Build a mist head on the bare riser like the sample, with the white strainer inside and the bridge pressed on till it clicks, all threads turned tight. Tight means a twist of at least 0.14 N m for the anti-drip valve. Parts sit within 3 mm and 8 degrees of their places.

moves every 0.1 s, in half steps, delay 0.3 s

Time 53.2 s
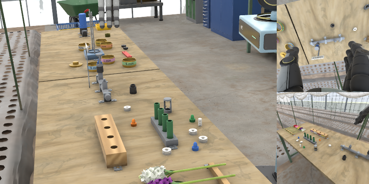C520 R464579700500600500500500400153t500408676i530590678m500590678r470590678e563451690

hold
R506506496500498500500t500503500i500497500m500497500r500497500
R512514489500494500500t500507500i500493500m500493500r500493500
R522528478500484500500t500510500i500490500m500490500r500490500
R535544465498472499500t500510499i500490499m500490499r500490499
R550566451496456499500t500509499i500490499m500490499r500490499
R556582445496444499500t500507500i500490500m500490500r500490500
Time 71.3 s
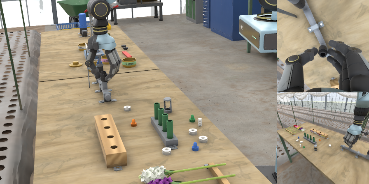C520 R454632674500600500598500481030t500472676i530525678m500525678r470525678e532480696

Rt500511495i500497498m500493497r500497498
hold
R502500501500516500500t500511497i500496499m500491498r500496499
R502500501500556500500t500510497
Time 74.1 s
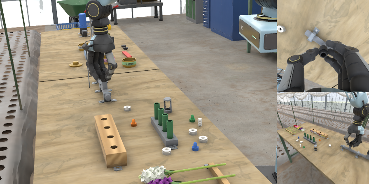C520 R455633673500600500434500575025t500477675i530517676m500525678r470517676e530482641

R499498502502596501500t500508497m500491497
R499498502500576500500t500503499m500497499
R499498502500550500500t500499500m500500499
R501498503500514500500i500501500m500500499r500501500
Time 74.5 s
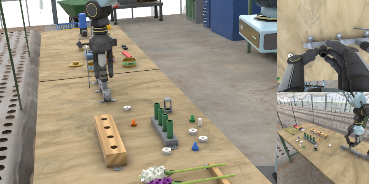C520 R454633673500600500501500600025t500477675i530517676m500525678r470517676e530487630

R501498503500480500500t500499500i500502500m500501500r500502500e501496504
R502500501500442500500t500499500
R502500501500416500500t500498499i500503500m500503500r500503500
R502500501500402500500t500495500i500507501m500504500r500507501
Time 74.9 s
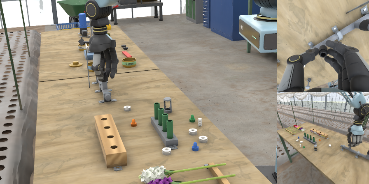C520 R454633673500600500538500592028t500475676i530517676m500526678r470517676e529490626

R500500500500400500500i500508501m500503500r500508501e501476547
R500500500500400500500i500507501m500501500r500507501
R500500500498398499500i500505501r500505501
R499498502498396499500i500503501r500503501
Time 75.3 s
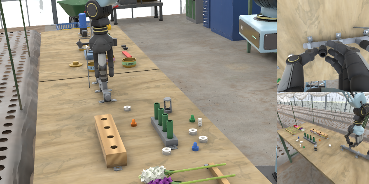C520 R455633674500600500487500599033t500472675i530521676m500528678r470521676e530486633

R500500500501396498500e501484547
R500498500500396500500
R501500498500394500500
R501500503498392499500e502488551
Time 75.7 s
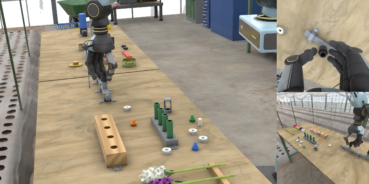C520 R455633674500600500423500564037t500469676i530528677m500530678r470528677e530482643

R500500500499392497500
R501500498501392498500
R500500500500392500500
R501500503498392499500
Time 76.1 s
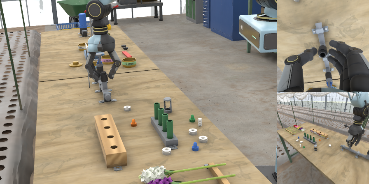C520 R455633674500600500401500483037t500469676i530528678m500530678r470528678e530478656

R499500502498392499500
R500500500500390500500
R500498500500390500500
R500498500500392500500
